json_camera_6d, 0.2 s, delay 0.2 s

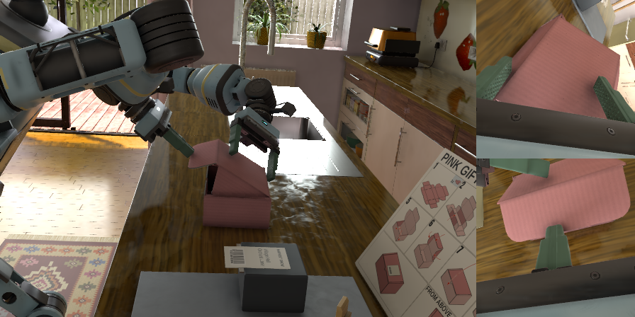R -110 -18 1131, 70 66 27, 0 38 -93, 0. L 33 9 1166, -11 78 -61, -70 -50 -51, 110. Base. Camera 1270, 7 -95 -32
{"right": {"position": [-0.110, -0.018, 1.131], "rotation": [0.714, -0.648, -0.265, 0.001, 0.380, -0.925], "gripper": 0.000}, "left": {"position": [0.033, 0.009, 1.166], "rotation": [0.705, -0.373, -0.603, -0.701, -0.500, -0.509], "gripper": 0.110}, "base": [0.000, 0.000, 0.000]}

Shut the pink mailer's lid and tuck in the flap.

{"right": {"position": [-0.078, 0.012, 1.140], "rotation": [0.712, -0.649, -0.270, -0.002, 0.382, -0.924], "gripper": 0.000}, "left": {"position": [0.028, 0.012, 1.164], "rotation": [0.714, -0.355, -0.603, -0.687, -0.521, -0.507], "gripper": 0.108}, "base": [0.000, 0.000, 0.000]}
